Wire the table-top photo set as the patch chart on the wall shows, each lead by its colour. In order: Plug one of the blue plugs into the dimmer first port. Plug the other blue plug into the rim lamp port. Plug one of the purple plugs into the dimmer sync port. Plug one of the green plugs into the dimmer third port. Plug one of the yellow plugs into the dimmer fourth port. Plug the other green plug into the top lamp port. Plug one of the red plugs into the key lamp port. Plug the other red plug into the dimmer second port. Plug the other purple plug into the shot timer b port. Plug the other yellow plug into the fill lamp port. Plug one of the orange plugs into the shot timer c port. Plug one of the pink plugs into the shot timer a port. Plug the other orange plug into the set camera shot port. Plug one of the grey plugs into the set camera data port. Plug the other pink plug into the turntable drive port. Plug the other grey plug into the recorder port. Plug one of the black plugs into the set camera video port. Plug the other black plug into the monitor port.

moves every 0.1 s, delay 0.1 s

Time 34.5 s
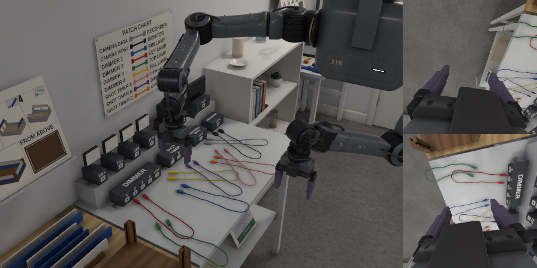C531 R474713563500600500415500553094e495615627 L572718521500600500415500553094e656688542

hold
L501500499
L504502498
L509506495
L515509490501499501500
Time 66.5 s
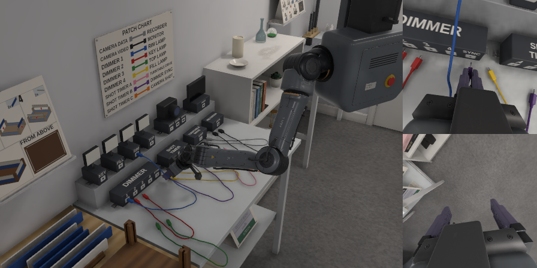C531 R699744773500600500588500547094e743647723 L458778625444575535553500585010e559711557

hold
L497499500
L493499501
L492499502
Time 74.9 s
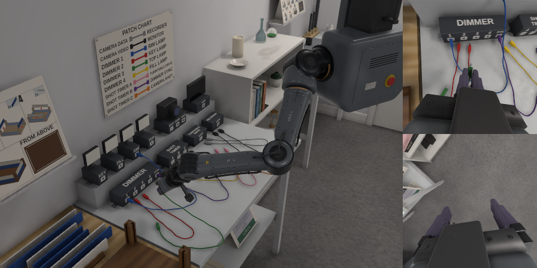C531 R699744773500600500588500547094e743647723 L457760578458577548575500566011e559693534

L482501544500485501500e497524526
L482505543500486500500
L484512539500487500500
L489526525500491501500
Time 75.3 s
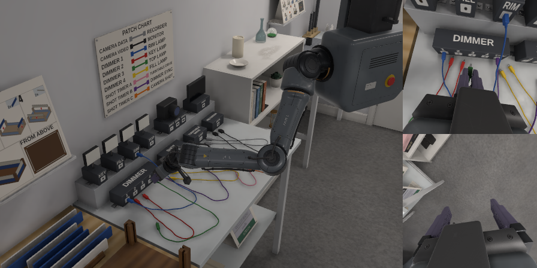C531 R699744773500600500588500547094e743647723 L449761598448577537558500582011e557703545

L495538511
L499536503500499500500
L498527501
L495516502
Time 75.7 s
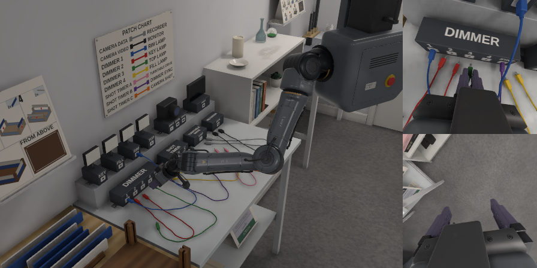C531 R699744773500600500588500547094e743647723 L447775603445577534552500585011e555708554

L493507502
L495502502
L498500501
hold
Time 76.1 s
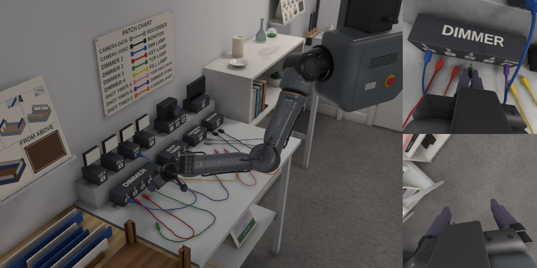C531 R699744773500600500588500547094e743647723 L444778604445577534552500585011e553709556

hold
hold
L495499500
L490499501
L488499503
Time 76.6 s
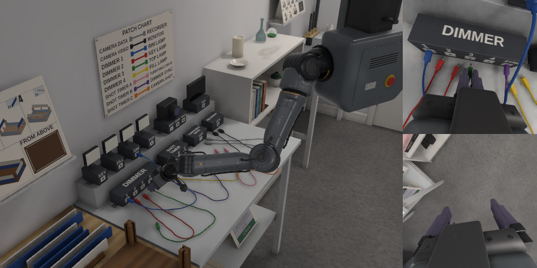C531 R699744773500600500588500547094e743647723 L444778604445577534552500585011e552708557

L490500505
L492499505500500501500
L490498506
L487496508501500502500
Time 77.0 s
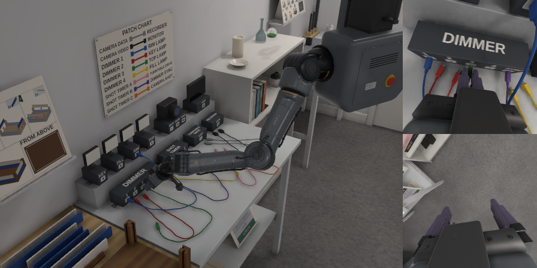C531 R699744773500600500588500547094e743647723 L440778605445577534553500585011e548708559

L485494509502500503500
L486493508
L490493506
L493496504501499502500
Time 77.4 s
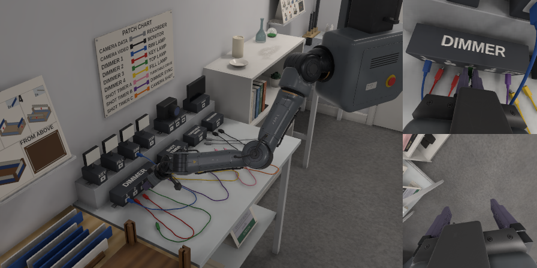C531 R699745772500600500588500547094e743647723 L439778606446577534553500585011e546707560

L497498502500500501500
L497498501
L497498502501500501500
hold
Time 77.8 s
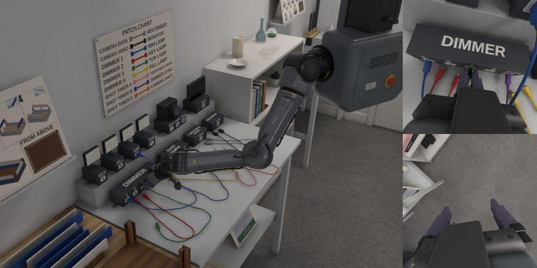C531 R699744773500600500588500547094e743647723 L439778606446577534553500585011e547707560

hold
L498499501
L499499501501500501513
hold
hold
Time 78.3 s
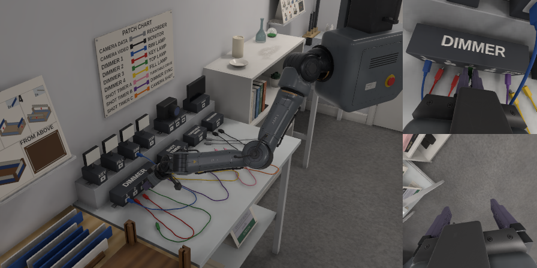C531 R699744773500600500588500547094e743647723 L439778606445577534553500585011e547708560

L500500500500500500500
L501499499
L502490499
L502479498
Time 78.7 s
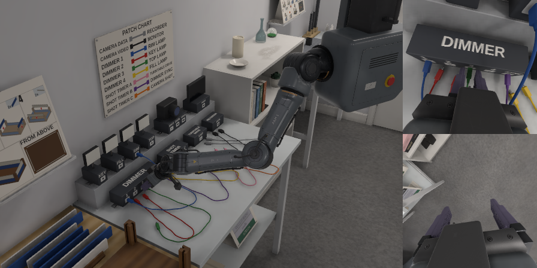C531 R699744773500600500588500547094e743647723 L438778606445576534553500585024e547707560

L504467497
L505458497
L506453497
L508454500500498500476
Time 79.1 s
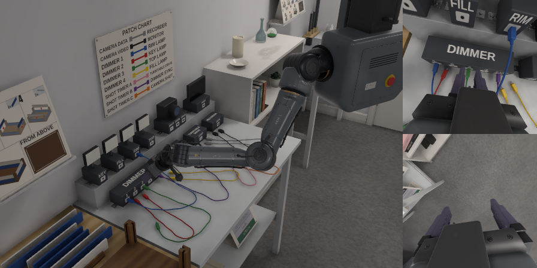C531 R699744773500600500588500547094e743647723 L440764605445576534553500585024e549706555

L514468509500492500500
L522485519500486500500
L525495526500483500500
L525499527500483500500
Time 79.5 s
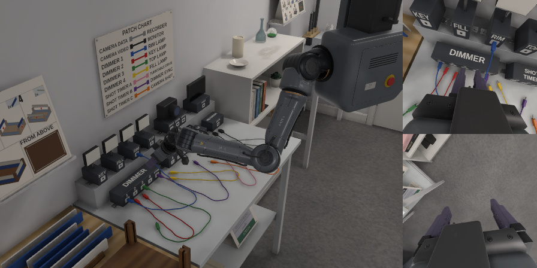C531 R699745773500600500588500547094e743647723 L446749609441576527542500591016e554708553

L524501526500483500500
L525504526500483500500e505503501
L525515525500484500500e493493492
L522528522500487500500e483487490
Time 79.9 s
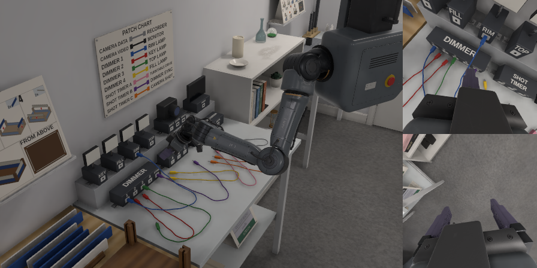C531 R699744773500600500588500547094e743647723 L458750621437577511517500599000e560712557

L516539514500493500500e481488493
L509544508e485492498
L504542503e490497503
L501536502e494500506
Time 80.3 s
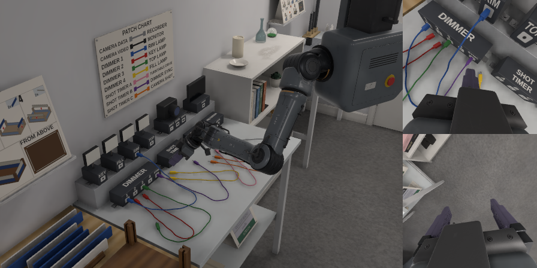C531 R699744773500600500588500547094e743647723 L465766628436577503505500600000e553707554

L500527501e496502506
L500520500500500500526
L500511500
hold
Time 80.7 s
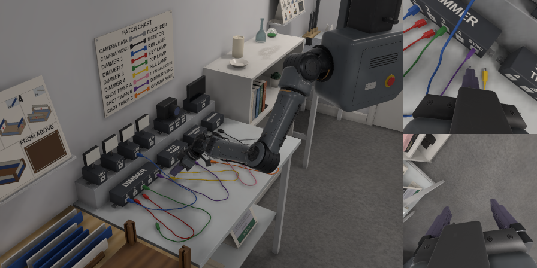C531 R699745773500600500588500547094e743647723 L465779628436576503505500600000e551708557

hold
hold
hold
hold
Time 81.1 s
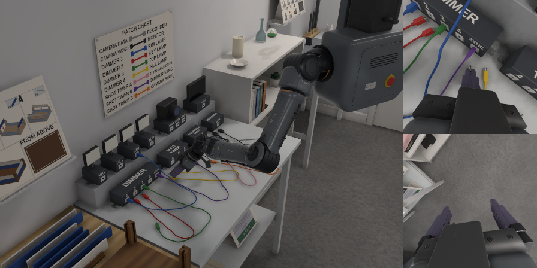C531 R699744773500600500588500547094e743647723 L465780628436577503505500600007e551708557

hold
hold
hold
L501503500
L501506500
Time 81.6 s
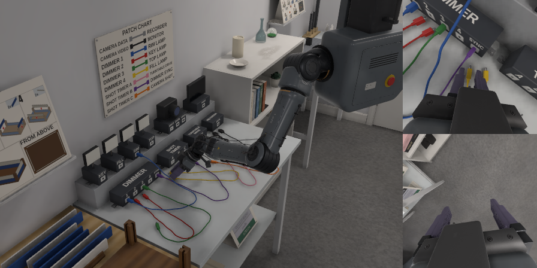C531 R699744773500600500588500547094e743647723 L465780628436577503505500600026e551708557

L500507500
L500506500
L500504500
hold
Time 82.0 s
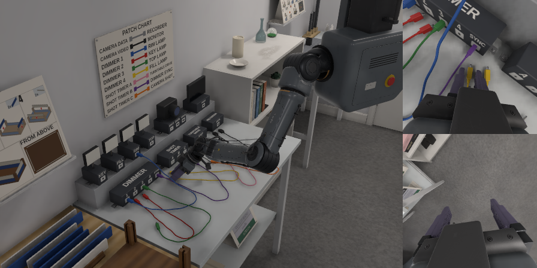C531 R699744773500600500588500547094e743647723 L465782628436577503505500600026e551709558

hold
L500500500500500500474
hold
hold
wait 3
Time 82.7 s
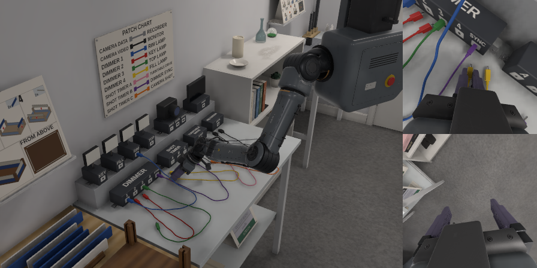C531 R699744773500600500588500547094e743647723 L465783628436577503505500600011e551709558

hold
hold
L509499500
L518495499
L516486498
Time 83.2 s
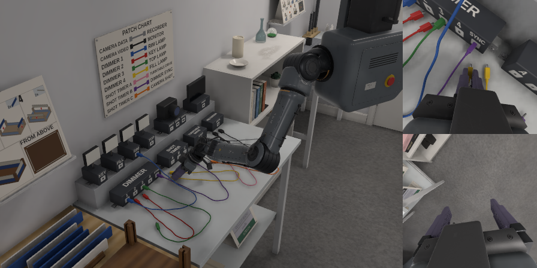C531 R699744773500600500588500547094e743647723 L467782628436577503505500600011e551709557

L509473499
L503460500
L500453500e507497490
L498451499500501500500e512502495
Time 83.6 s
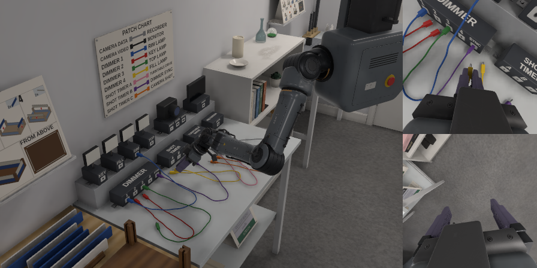C531 R699744773500600500588500547094e743647723 L472768628436577503505500600011e554706552

L494453497500504500500e520510503
L487470490500510500500e527516509
L480487484500515500500e524515512
L478497481500517500500e512509510
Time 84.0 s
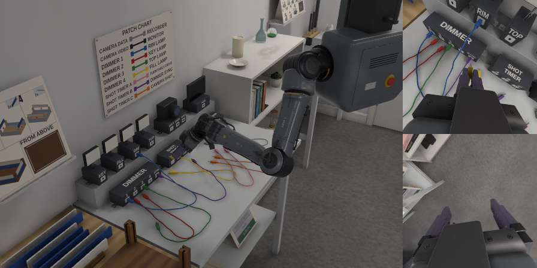C531 R699744773500600500588500547094e743647722 L468752625437577510516500599011e562710553

L478500481500518500500e499501503
L478501481500518500500e488495496
L480504482500517500500
L484519486500514499500
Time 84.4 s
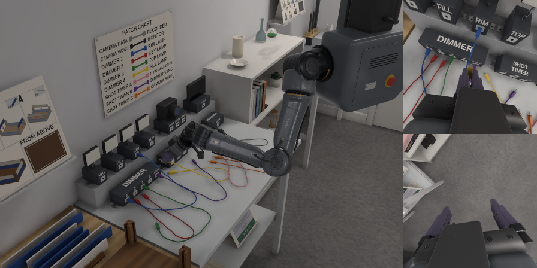C531 R699745773500600500588500547094e743647722 L458752616441576527542500591011e563711554

L489535491501509499500
L494544497501505500500
L498546500
L499539501
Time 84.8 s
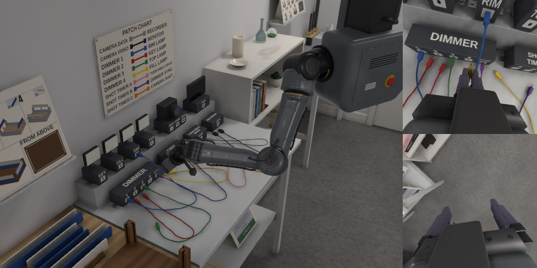C531 R699744773500600500588500547094e743647722 L453768613446577535553499585011e559710553

L499529502
L496517503
L493508504
L494502503
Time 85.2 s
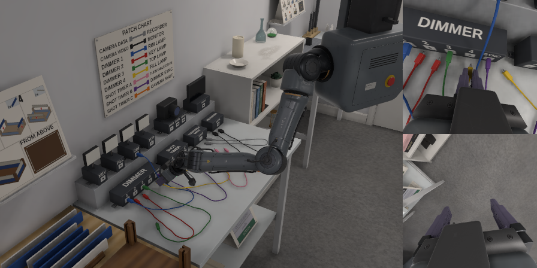C531 R699744773500600500588500547094e743647722 L452779614446576535553499585011e558711557

hold
hold
L500500500
hold
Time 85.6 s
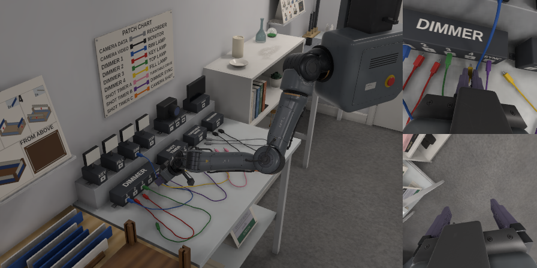C531 R699744773500600500588500547094e743647722 L451779615446577534553499585011e557712558

hold
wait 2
L495499501
L489499502
L488499503499500500500
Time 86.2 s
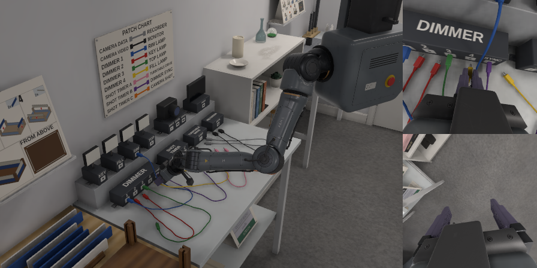C531 R699744773500600500588500547094e743647723 L450779615446577534553499585011e556711558

L490500505
L491499505500500501500
L490497506501500502500
L487495508502499502500
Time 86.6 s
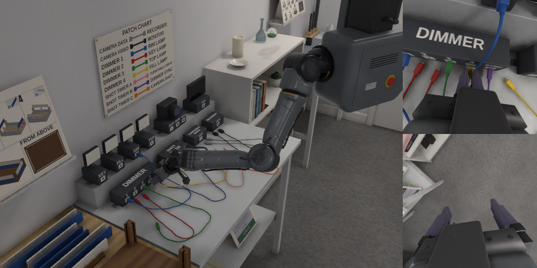C531 R699744773500600500588500547094e743647723 L446779616446577534553500585011e552711561

L485494509502499503500
L486493508
L489493506
L493496504501500502500
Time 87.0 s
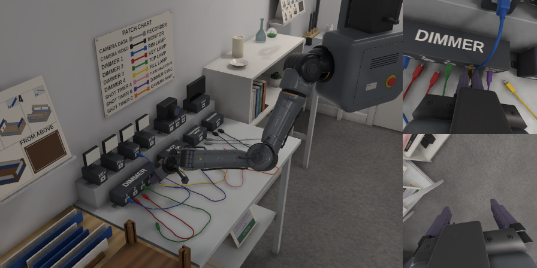C531 R700745772500600500588500547094e743647723 L445779617446577533552500585011e551711562

L496498502501500501500
L497498502501500501500
L497498502
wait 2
L498499501
L499499501501500501513
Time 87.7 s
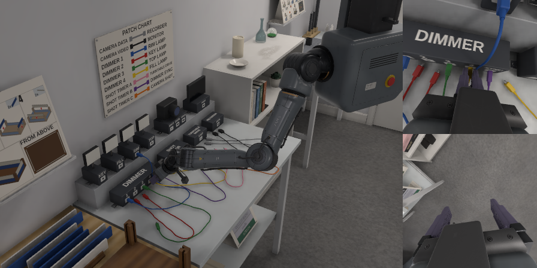C531 R699744773500600500588500547094e743647722 L445779617446577533553500585011e551711562

hold
hold
hold
hold
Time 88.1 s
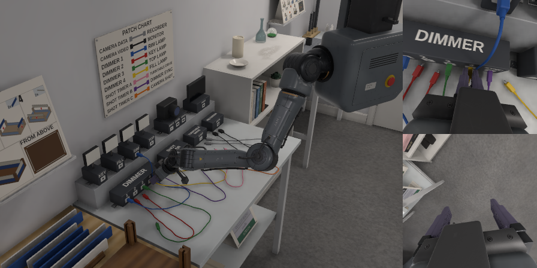C531 R699744773500600500588500547094e743647722 L445779617445577534553500585012e551711562

L500500500500500500500
L501499499
L502489499
L503477498
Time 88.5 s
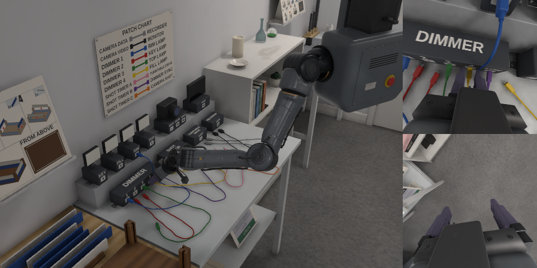C531 R699744773500600500588500547094e743647722 L445778617445577534553500585024e551711562

L504464497
L505454496
L505449494
L506452490500502500503
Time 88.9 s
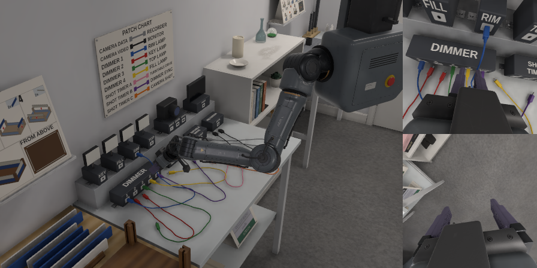C531 R699744773500600500588500547094e743647722 L447760615445576534553500585024e553709557

L506468474500508500500
L507485457500513499500
L508495449500515499500
L507499448500516500500
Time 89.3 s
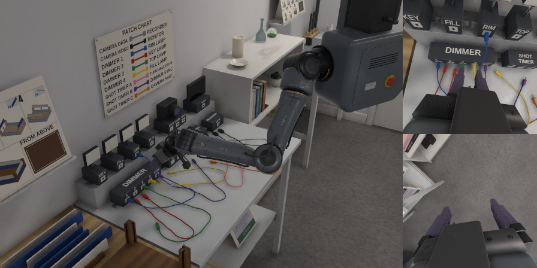C531 R699744773500600500588500547094e743647723 L450748602450577541564500577027e554704548

L507500449500516500500
L507500449500515500500
L507500448500515500500
L508501448500516499500
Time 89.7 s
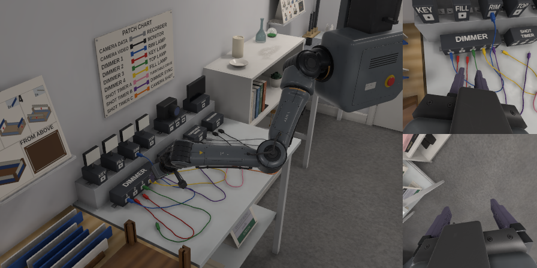C531 R699744773500600500588500547094e743647722 L454748579461576552580500560027e554694538

L508502449500516499500e480462484
L507505450500515500500e475459488
L506515456500512500500e469467500
L505524464500510500500e463474512
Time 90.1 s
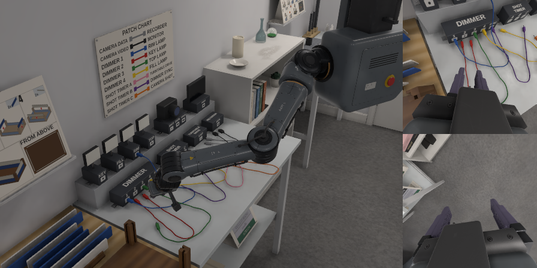C531 R699745773500600500588500547094e743647722 L457750556475576559592500539027e545679531

L504529475500506500500e464485519
L501531484499502500500e473497522
L501532491e481505521
L500528496e488508517
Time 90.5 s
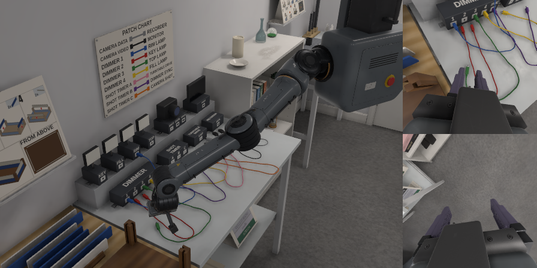C531 R699744773500600500588500547094e743647723 L458763547479576561595500532027e530672538

L499523500
L498516504
L498510507
L498505505
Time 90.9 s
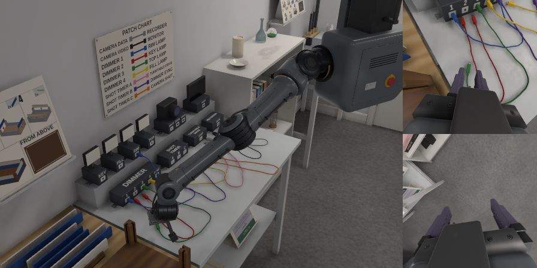C531 R699744773500600500588500547094e743647723 L458771548479576561595500532027e527675544

hold
hold
L499508503500499500500
L498516507
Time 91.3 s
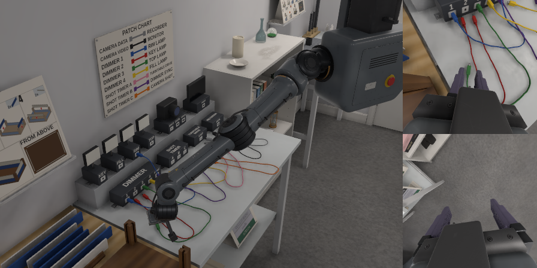C531 R699744773500600500588500547094e743647723 L457773548479577561595500533027e527676545

L498518508500498500500
L498517506
L498515502
L499512501
